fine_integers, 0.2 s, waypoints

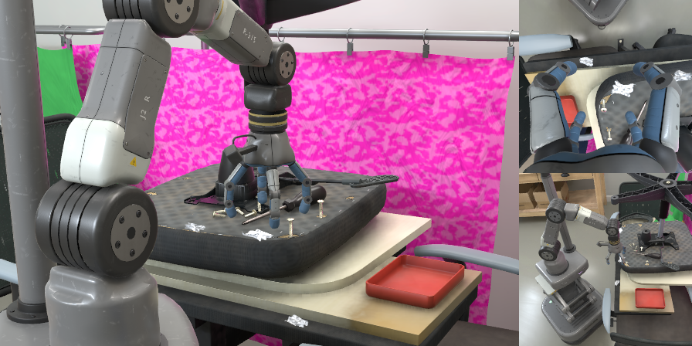R 289 264 183, -1 5 -100, 9 100 4, 100, tips 0 -58 123, 56 0 123, 0 56 123, -56 0 123. Camera 4 -882 533, 22 94 -24, 97 -24 -2
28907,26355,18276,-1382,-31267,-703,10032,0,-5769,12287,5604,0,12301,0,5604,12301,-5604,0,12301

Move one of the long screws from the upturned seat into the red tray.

29163,28745,18141,-1421,-31261,-782,8543,0,-5227,12293,4401,0,12308,0,4401,12308,-4401,0,12308
